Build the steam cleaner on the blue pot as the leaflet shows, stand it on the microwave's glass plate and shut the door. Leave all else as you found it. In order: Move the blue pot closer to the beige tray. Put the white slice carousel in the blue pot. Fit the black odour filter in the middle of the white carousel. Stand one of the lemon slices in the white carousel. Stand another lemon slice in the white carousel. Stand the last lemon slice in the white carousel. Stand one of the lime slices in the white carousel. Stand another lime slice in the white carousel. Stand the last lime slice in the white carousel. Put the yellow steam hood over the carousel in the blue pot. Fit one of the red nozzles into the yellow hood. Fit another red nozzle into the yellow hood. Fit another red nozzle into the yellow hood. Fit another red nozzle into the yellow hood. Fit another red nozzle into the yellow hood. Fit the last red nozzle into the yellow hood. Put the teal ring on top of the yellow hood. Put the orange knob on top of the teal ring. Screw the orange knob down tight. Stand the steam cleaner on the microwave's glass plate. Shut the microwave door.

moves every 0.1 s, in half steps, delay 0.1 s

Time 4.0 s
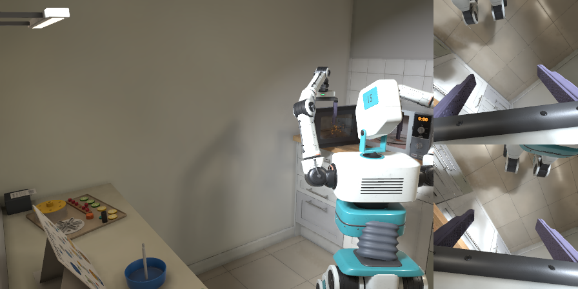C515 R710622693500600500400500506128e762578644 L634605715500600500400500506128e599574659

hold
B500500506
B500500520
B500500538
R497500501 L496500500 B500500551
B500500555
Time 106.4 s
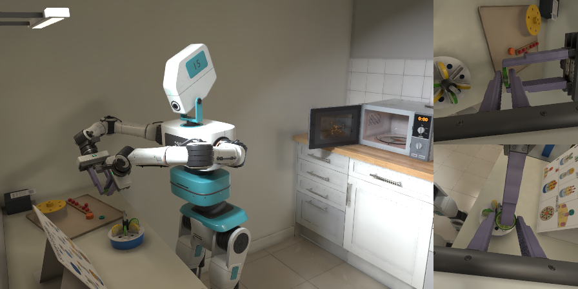C515 R386639588548571448427500432043e359595698 L385640589452571552452429552013e484582521

L500500500500500500497
hold
L500500500500500500497
hold
hold
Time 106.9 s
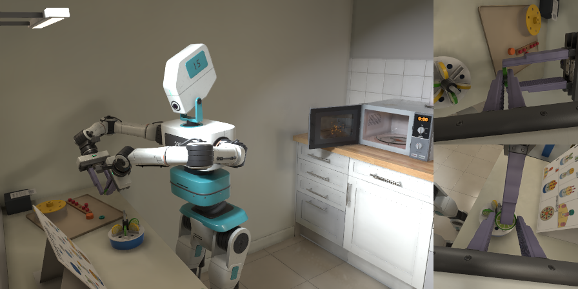C515 R386639588548571448427500432043e359595698 L385640589452571552452430552008e484582521

R500500500500500500515
hold
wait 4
R499498502 L501498498
R492486509 L508490491
R480472520 L514480485499502502500
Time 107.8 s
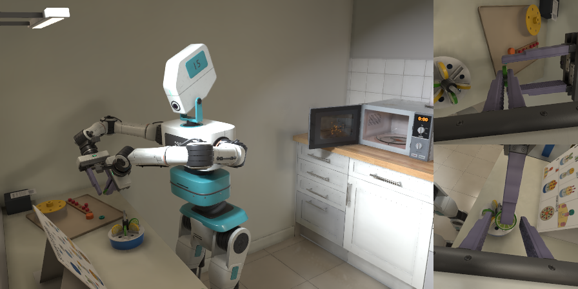C515 R386639589548571448427500432058e359595698 L385640589452571552452429552008e485582521

R462466533502502501500 L518478483493510500500
R444470543508508503497 L518486483486518496500
R425494547516514505500 L512498489477528495500
R409518549521520509500 L508510495471536493500
R404530550525524509497e505490510 L505516496468538491500
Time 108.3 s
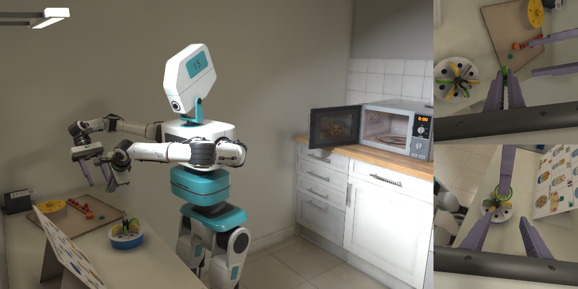C515 R373633598543575450423502437055e361593704 L390636585460577550458436565008e485580521

R404534550527526510500e504486505 L505516496467540493500
R402532549528526511497 L505516496468540494500
R402532549528526511500 L506516494468538494500
R402532549527526510500 L504514493467538493500
R403532552527526510500 L504514493467540493500
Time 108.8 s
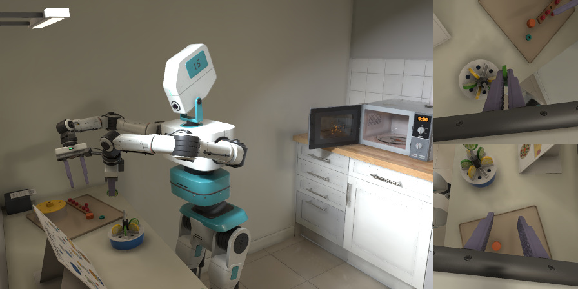C515 R346642612525589462409508459049e361591704 L391640584483592535485463592008e472576531

R403532552527526510500 L504514493468540494500
R403532552527526510500 L503516492468536494500
R403532552528526511500e492488461 L501522491473532494500
R404530550527526513500e490490456 L502532494477528495500
R407530549526524512500e491496451 L500546496483520496500
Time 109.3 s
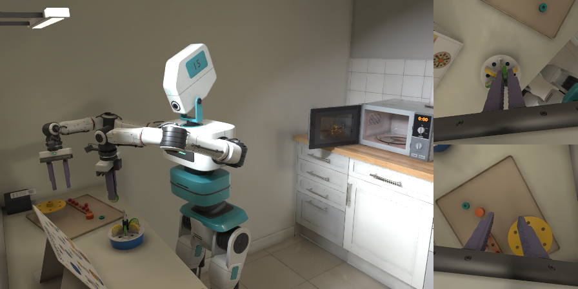C515 R319651626510598482401507485049e359590697 L392645582497600509519492598008e461573542

R414536545524522511500e491502447 L499558497489512498500
R437548531518516509500 L501570498496506500500
R463560517510510506500 L501574498
R483556508 L500564500500500500500
R494542501 L499550502
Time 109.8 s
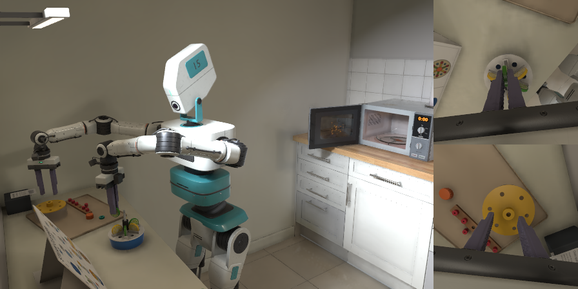C515 R299662636501600499400501503049e357592685 L392661581500600500530500595008e456579544

R500522500 L501526503
L500508500
R501500498500500500500
hold
hold
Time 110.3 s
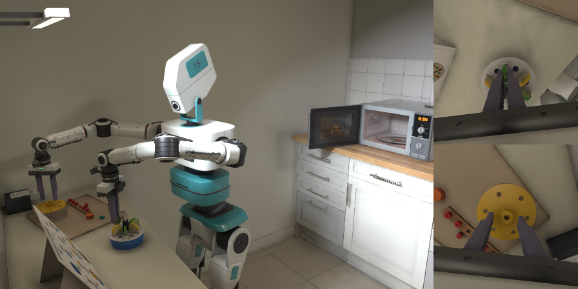C515 R299668637500600500400500504049e356594685 L392668581500600500530500595008e455583544

L503502499
L506504499
L506510499
L504514500
L503514499
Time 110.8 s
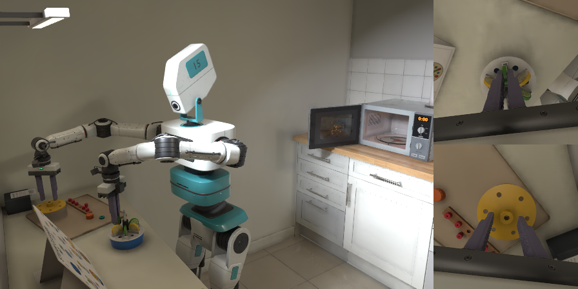C515 R299668637500600500400500504049e356594685 L393669581500600500530500595008e455583544

L501514498
L500514500e498500503
L500512500
L500508500
L500506500500502500512
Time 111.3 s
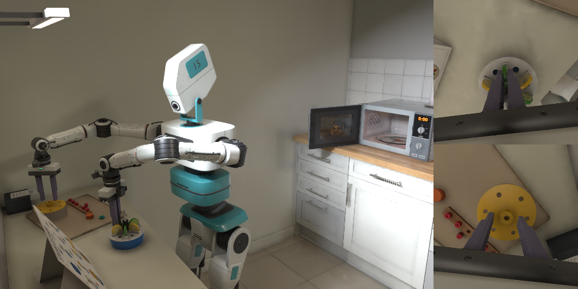C515 R299668637500600500400500504049e356594685 L393673581500600500530500595008e455584544

L500504500
L500502500500500500500
hold
hold
hold
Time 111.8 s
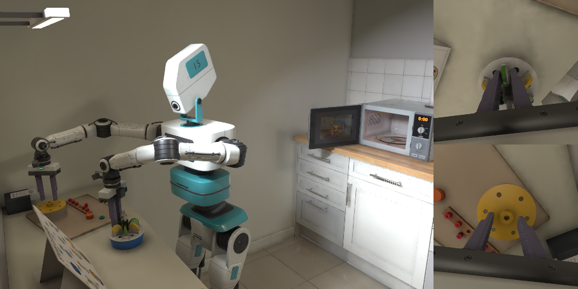C515 R299668637500600500400500504049e356594685 L393674581500600500530500595020e455584544

L500496500
L500482500
L500464500
L500440500
L500424500
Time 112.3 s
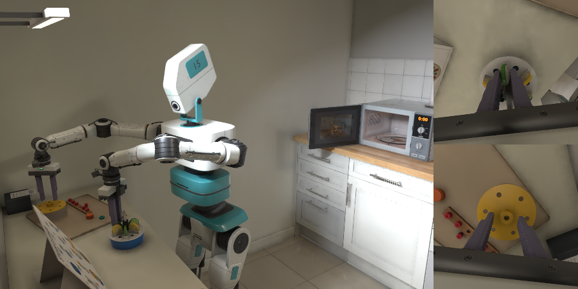C515 R299668636500600500400500504049e356594685 L393670581500600500530500595020e456582544

R499506502 L504420498502498501500
R497512501 L512426493503494499500
R497516498 L525440483507486500500
R499520497 L537454472513476501500
R499522497 L553470458517468504500
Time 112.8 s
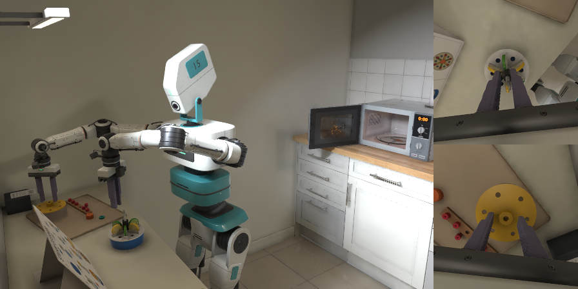C515 R298670637500600500400500504049e356595684 L396650579499600503525498597020e462573541

R500518500 L564482453521462504500
R500514500 L568486449521458504500e605498432
R499510502 L571486448522456502500e613502442
L570486447524458503500
R500500500 L568486446524458503500
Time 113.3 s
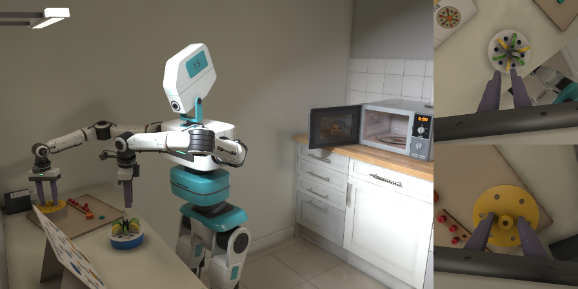C515 R298675636500600500400500504049e356597684 L414644566490597520489479597020e489572523

L569486444522458502500
L569486444522458502500
L568486446521458504500
L565486447521460504500
L551490457518468502500e592530509
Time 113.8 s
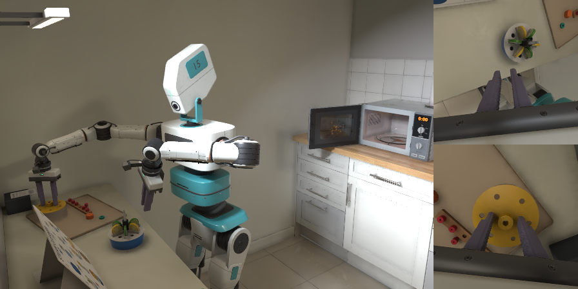C515 R298675636500600500400500504049e356598684 L433640552474590534454458578020e524581516

L537494469512478500500e559514512
L517496485506488499500e529506507
L505498496e509504501
L500500500
hold
